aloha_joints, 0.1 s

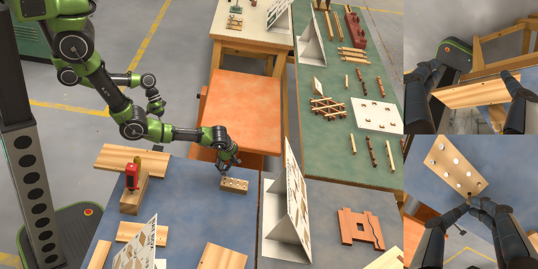R joints 22 21 60 24 -47 141, 622 -401 856, 0 0 -100, -99 -10 0, 0, tips 0 -10 144, 12 7 146, -12 3 145. L joints -20 7 78 37 -67 129, 470 -1 852, -18 -6 -98, 41 -91 -2, 112, tips 0 65 146, 12 -64 146, -12 -64 146. Torso joints 764. Base. Camera -243 -1361 2108, 46 62 -64, 84 -53 9
[-0.344, 0.130, 1.357, 0.646, -1.165, 2.249, 0.88, 0.000, 0.065, 0.146, 0.012, -0.064, 0.146, -0.012, -0.064, 0.146, 0.380, 0.372, 1.046, 0.423, -0.819, 2.464, 0.00, 0.000, -0.010, 0.144, 0.012, 0.007, 0.146, -0.012, 0.003, 0.145, 0.764, 0.000, 0.000, 0.000]

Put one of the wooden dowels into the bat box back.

[-0.344, 0.130, 1.357, 0.646, -1.164, 2.249, 0.89, 0.000, 0.065, 0.146, 0.012, -0.064, 0.146, -0.012, -0.064, 0.146, 0.348, 0.276, 1.230, 0.431, -0.926, 2.441, 0.00, 0.000, -0.009, 0.143, 0.012, 0.003, 0.144, -0.012, 0.002, 0.145, 0.764, 0.000, 0.000, 0.000]
